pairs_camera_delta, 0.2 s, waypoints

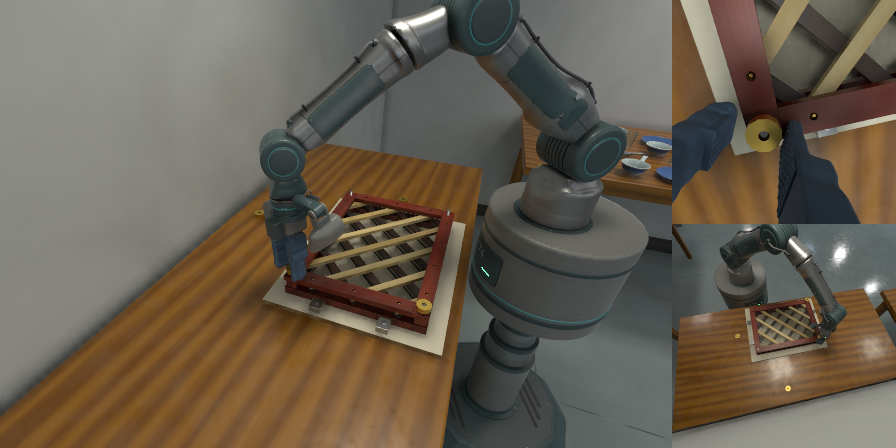R -79 98 751, 5 87 49, 65 35 -68, 41. Base. Camera 576, 2 -83 -56

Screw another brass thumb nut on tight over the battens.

position x=+7 y=-8 z=+11 rotation rx=+0.7 ry=-42.2 rz=-28.3 | base forward=+0 left=+0 turn_left=+0.0
